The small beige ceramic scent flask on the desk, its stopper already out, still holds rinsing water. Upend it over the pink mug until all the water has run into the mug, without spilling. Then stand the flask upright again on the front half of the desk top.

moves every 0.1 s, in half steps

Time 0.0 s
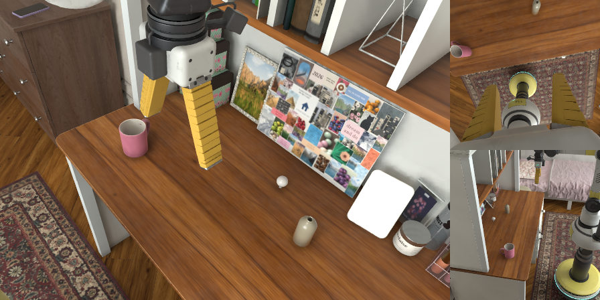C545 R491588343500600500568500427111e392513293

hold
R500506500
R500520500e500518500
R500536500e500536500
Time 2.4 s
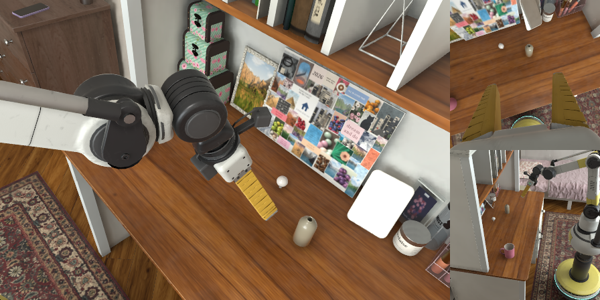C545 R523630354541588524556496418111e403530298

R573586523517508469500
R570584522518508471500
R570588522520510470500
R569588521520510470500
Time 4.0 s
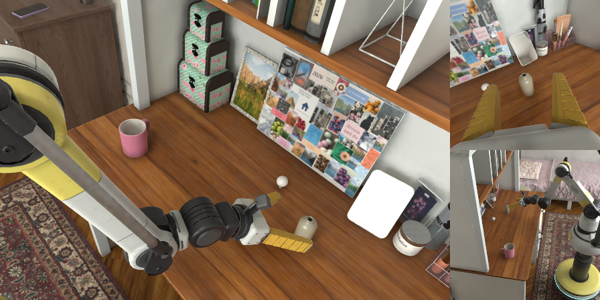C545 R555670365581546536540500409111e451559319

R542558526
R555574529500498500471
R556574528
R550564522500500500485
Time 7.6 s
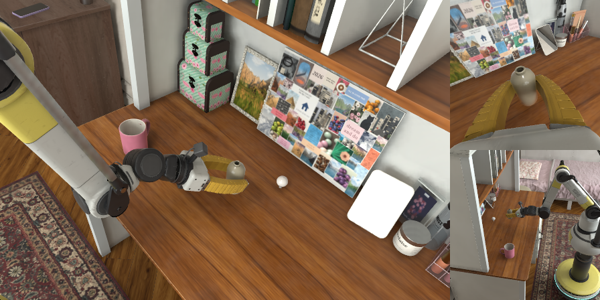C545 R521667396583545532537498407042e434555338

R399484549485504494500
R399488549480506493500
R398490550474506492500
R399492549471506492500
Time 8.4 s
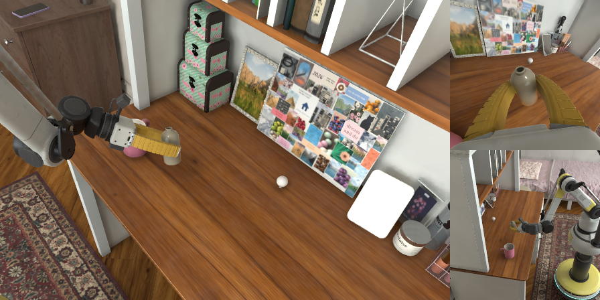C545 R481663414590542511527464411042e407555354

R398500550466504491500
R403502548466504491500
R413504544468504491500
R434504535474502495500
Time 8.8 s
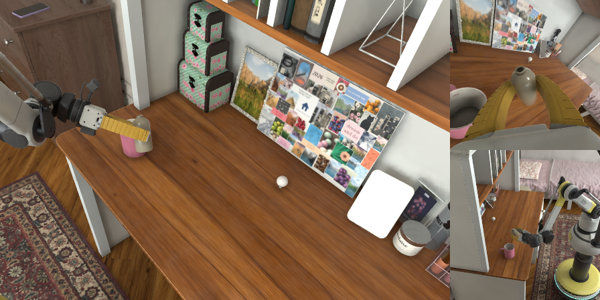C545 R459663425593536498521440422042e395561362

R454504525482500496500
R478504511490500500500
R492502503
hold
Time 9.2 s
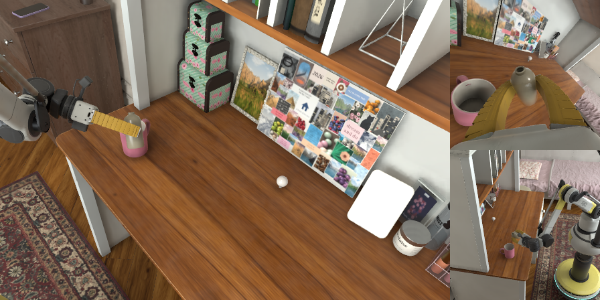C545 R455663427594535495520436426042e391564365

hold
R499500506493500498500
R499502508485500496500
R495504514475500494500
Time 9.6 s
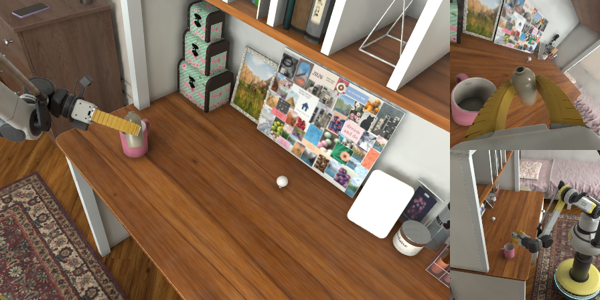C545 R455664428594533493519430431042e391566366

R495504516468500491500
R495504516464500489500
R496504515463500488500
R495502514462500489500
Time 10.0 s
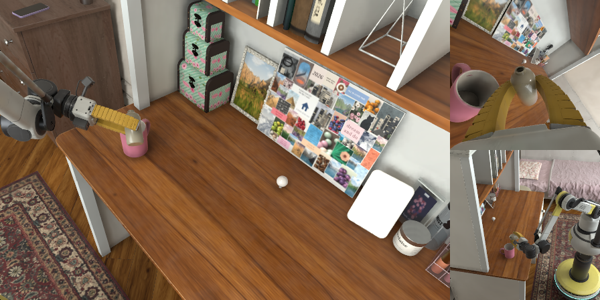C545 R454664431596523486514414451042e390574371

R495500514462500489500
R496496511463500491500
R497494510463500491500
R498492507462500489500
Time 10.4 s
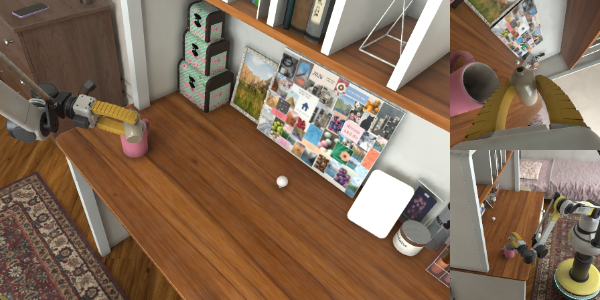C545 R453664433598512481507403476042e389581375

R499492506462500489500
R500492503462500489500
R500490500462500489500
R500490500462500489500
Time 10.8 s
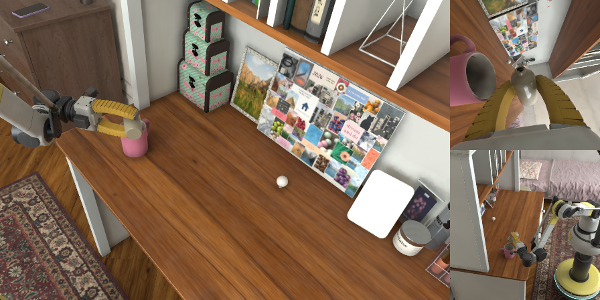C545 R453662434598499480499400503042e389588378

R500488500462500489500
R500490503463500491500
R498494504462500489500
R499500506463500491500
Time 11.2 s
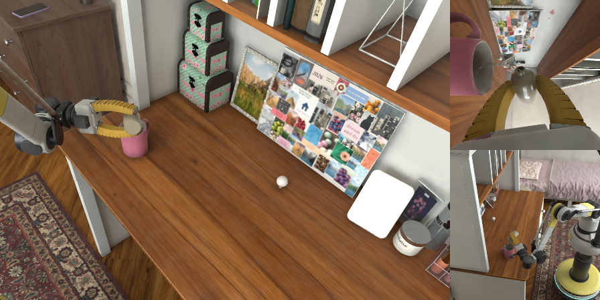C545 R453660435597486482492405530042e389592380

R499506506463500491500
R500510507462500493500
R499512508462498493500
R498510511461498495500
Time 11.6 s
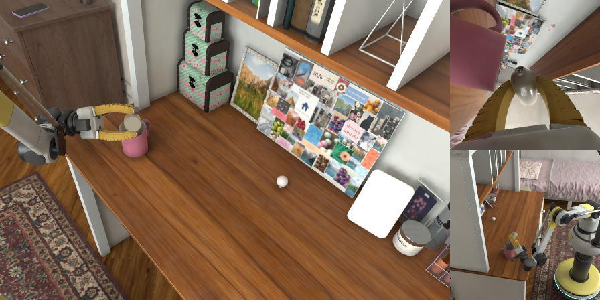C545 R452663436597477488487417554042e389599382

R498506511461498495500
R500500513462498496500
R500496513462498496500
R499494516462498496500
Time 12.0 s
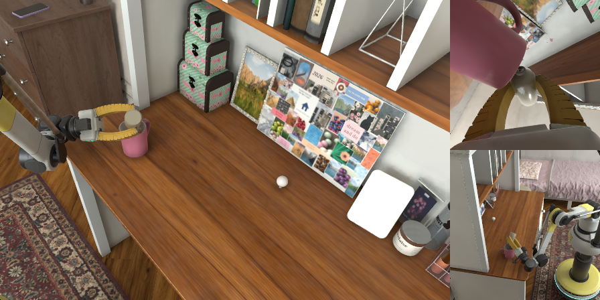C545 R452662439596471496484436575042e389602382

R498494517460496497500
R499492518460496497500
R498490517462496496500
R499492518462496493500
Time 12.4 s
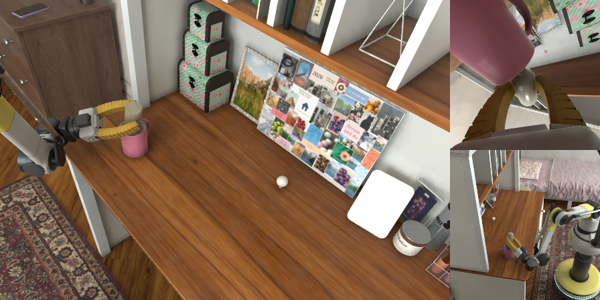C545 R452661442595470505481456588042e389601382

R499494518462494493500
R498496517464494495500
R496496515468494494500
R496498511475496494500
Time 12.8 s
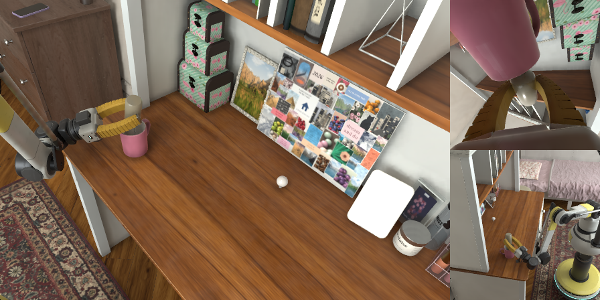C545 R451660446593468518476483596042e390599382

R499498508482498496500
hold
R500498500497500500500
R500500500
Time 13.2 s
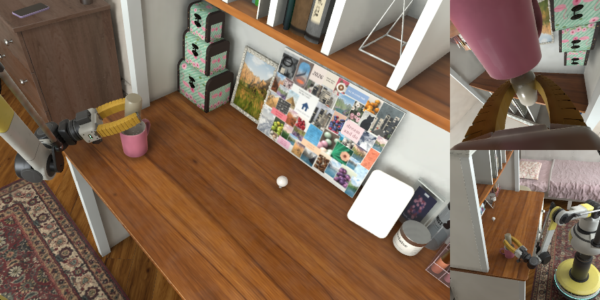C545 R451660447592468520475490596042e390599382

R500500500
hold
hold
hold
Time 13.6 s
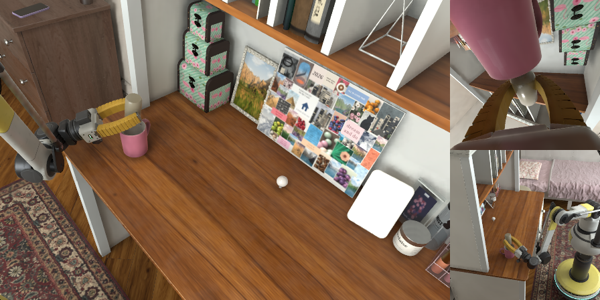C545 R451660447592468520475490596042e390599382

hold
hold
hold
hold
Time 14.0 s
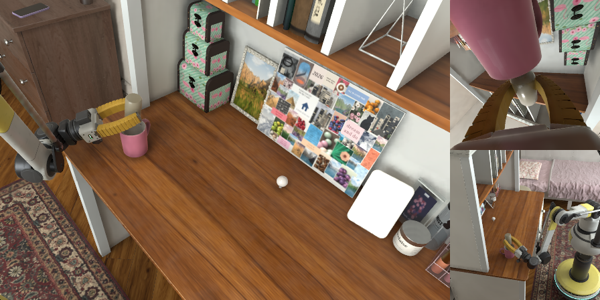C545 R451660447592468520475490596042e390599382

hold
hold
hold
hold
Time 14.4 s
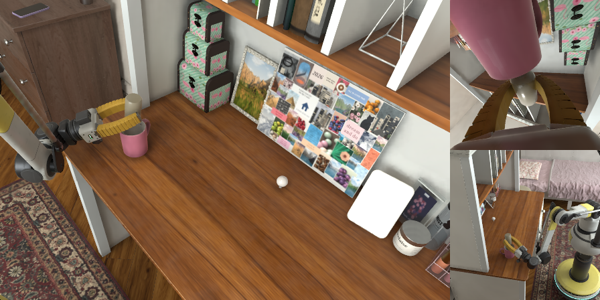C545 R451660447592468520475490596042e390599382

hold
hold
hold
hold
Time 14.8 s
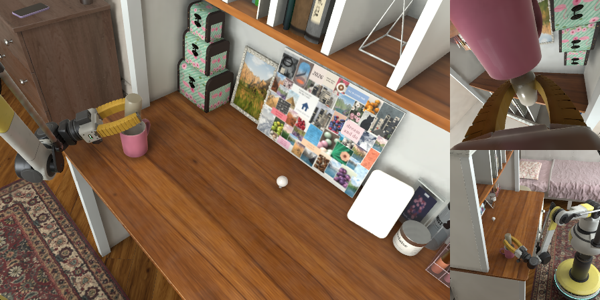C545 R451660447592468520475490596042e390599382

hold
hold
hold
R500500497507500502500
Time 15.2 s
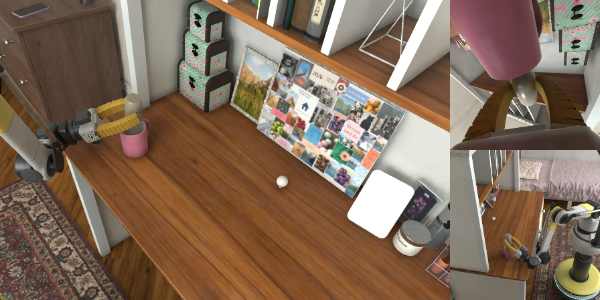C545 R451660447592468520475490596042e390599382

R501500492515502504500
R502500486526504505500
R504502485532504506500
R502504483538504507500
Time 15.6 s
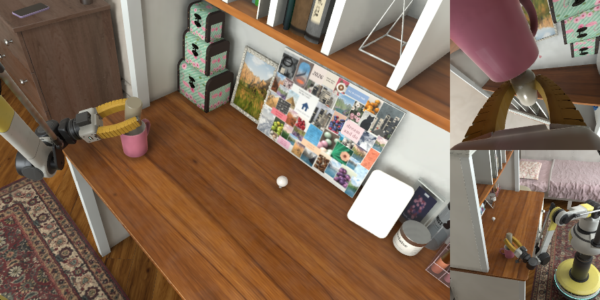C545 R452660444594468512478470593042e390600382

R501506482539506505500
R501506482541506504500
R501508482539504505500
R501508482539504505500
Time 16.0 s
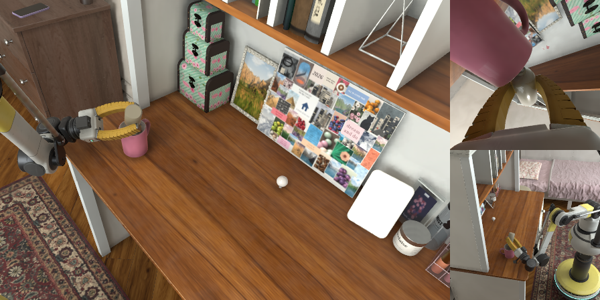C545 R452662440596470500482444581042e389601382

R501506482541504504500
R502504483541504504500
R501502484540502503500
R500496487538502504500
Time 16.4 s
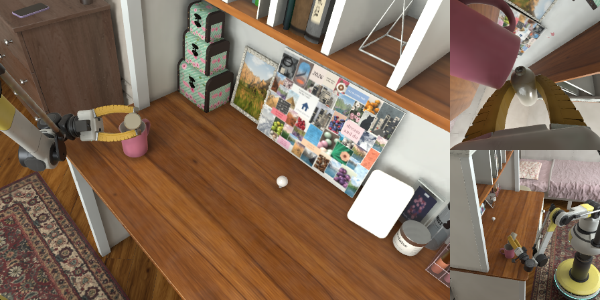C545 R452663437596474491485425564042e389601382

R502492489539502505500
R502488489540502507500
R501486492539500505500
R501490494538500507500
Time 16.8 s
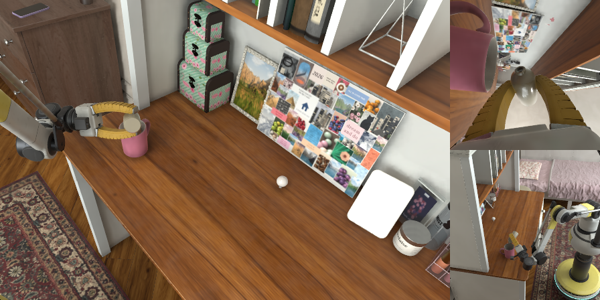C545 R452661435597483484490408538042e389596381

R502496493539500508500
R501502494538500511500
R501506494538500511500
R500508497538500511500
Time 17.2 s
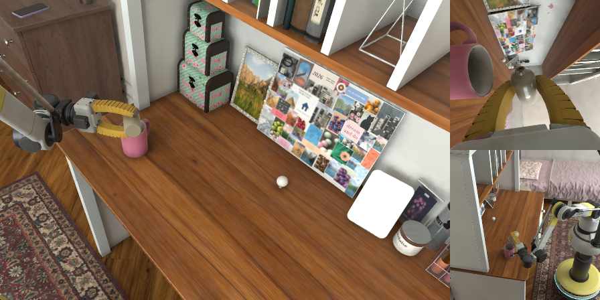C545 R453661434598495480497401511042e389590379

R502510499540500510500
R504506499538500511500
R508502497538500511500
R514500492538504511500
